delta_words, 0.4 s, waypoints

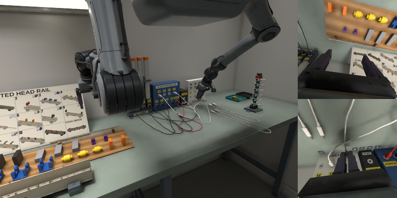R 362 357 1095, -23 90 37, -85 0 -52, 12. L -274 226 673, -10 97 23, -91 0 -42, 94. Base. Camera 428, -2 31 95, 100 5 0

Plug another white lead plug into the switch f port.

R right 7 up 1 away 25 cw 6 close 12 L right 0 B500500500
